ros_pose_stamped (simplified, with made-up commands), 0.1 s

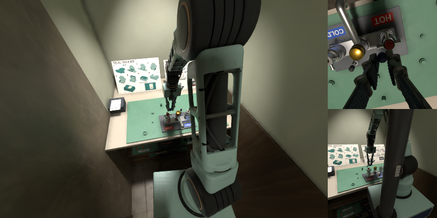R 476 50 172, 0 0 -100, -12 99 0, 17. Base. Camera -2 129 712, 66 -5 -75, -8 -100 0
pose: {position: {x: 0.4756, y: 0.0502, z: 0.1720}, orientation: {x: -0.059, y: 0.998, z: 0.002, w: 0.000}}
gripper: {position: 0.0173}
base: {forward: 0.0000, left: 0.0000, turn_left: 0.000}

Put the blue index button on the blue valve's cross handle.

pose: {position: {x: 0.4777, y: -0.0031, z: 0.1750}, orientation: {x: -0.058, y: 0.998, z: 0.000, w: 0.000}}
gripper: {position: 0.0090}
